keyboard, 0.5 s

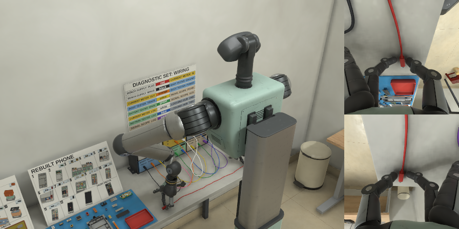R 415 1281 1595, 14 98 15, -71 -1 71, 17, tips 0 -18 144, 23 101 130, 0 17 146, -23 103 129. L -65 1281 1263, -20 98 -9, 45 1 -90, 17, tips 0 17 144, 23 -103 129, 0 -17 147, -23 -102 129. Base. Camera 1299, -1 50 86, 100 3 0

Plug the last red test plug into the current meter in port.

R> x17 thumb 0 5 -1 middle 0 -6 0 L> x17 thumb 0 -3 0 middle 0 5 0
